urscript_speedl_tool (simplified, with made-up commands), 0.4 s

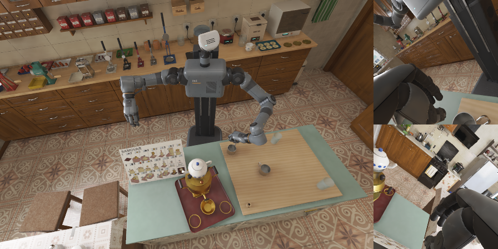R -346 753 605, 1 98 -18, 7 -18 -98, 28, tips 17 25 123, 26 69 125, 6 69 124, -13 40 66. L 256 1061 637, -17 98 11, 81 21 -55, 14, tips 17 -31 124, 25 -60 125, 6 -63 125, -13 -40 66. Base. Camera 1238, -6 80 60, 100 8 0

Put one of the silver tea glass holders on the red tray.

right: speedl(in_tool([0.000, 0.000, 0.000, 0.00, 0.00, 0.00]), a=5)
right: rq_move(181)
right: set_thumb([0.000, 0.000, 0.000])
right: set_index([0.000, 0.000, 0.000])
right: set_middle([0.000, 0.000, 0.000])
right: set_ring([0.000, 0.000, 0.000])
left: speedl(in_tool([-0.002, 0.020, 0.000, -0.01, -0.01, -0.10]), a=5)
left: rq_move(216)
left: set_thumb([0.000, 0.012, 0.000])
left: set_index([0.002, -0.016, 0.001])
left: set_middle([0.000, -0.011, 0.000])
left: set_ring([0.000, 0.000, 0.000])
set_base([0.000, 0.000, 0.000])
